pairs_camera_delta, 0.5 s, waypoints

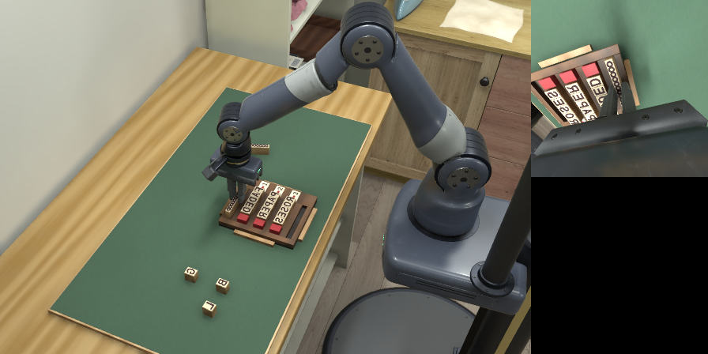R -67 45 1420, -1 71 70, -92 -28 27, 11. Base. Camera 1079, 1 -72 -70

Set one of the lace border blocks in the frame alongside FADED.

position x=+0 y=+9 z=+8 grip=-11 | base forward=+0 left=+0 turn_left=+0.0
